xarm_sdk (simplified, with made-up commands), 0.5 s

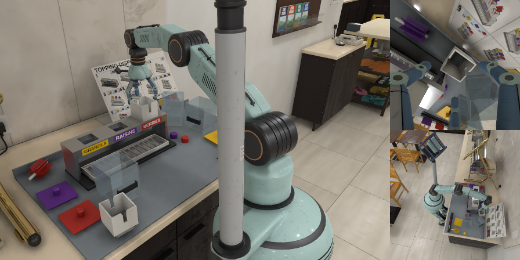R 667 -99 166, 0 1 -100, 15 -99 -1, 102, tips 0 -59 147, 51 30 147, -51 29 147. Base. Camera -364 634 698, 61 -63 -49, -72 -70 1
arm.set_servo_cartesian([667.0, -98.9, 166.2, -179.6, 0.0, 8.4])
arm.set_gripper_position(608)
arm.move_thumb(0.0, -59.1, 146.6)
arm.move_index(50.6, 29.5, 147.0)
arm.move_middle(-51.0, 29.2, 147.0)
base.move(0.0, 0.0, 0.0)

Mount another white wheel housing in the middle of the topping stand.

arm.set_servo_cartesian([669.5, -111.5, 125.3, -180.1, -0.1, 2.5])
arm.move_thumb(0.0, -59.2, 146.6)
arm.move_index(51.0, 29.6, 147.0)
arm.move_middle(-51.3, 29.3, 147.0)
base.move(-0.1, -0.1, 0.0)
